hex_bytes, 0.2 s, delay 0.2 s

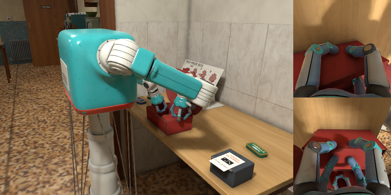R 177 517 1136, -5 99 13, -95 -9 30, 35, tips 0 -24 123, 28 0 123, 0 25 120, -20 0 119. L 91 571 1344, 34 93 16, 29 -26 92, 12, tips 0 19 120, 19 0 120, 0 -6 118, -6 0 117. Base. Camera 607, 0 34 94, 100 1 0

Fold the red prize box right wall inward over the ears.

7DC82F6FF7767817EFBD28007E28007D78007FB80080080081D8007FA7FB8188027F7802801FFF800800800800800800800800800800800800800800800
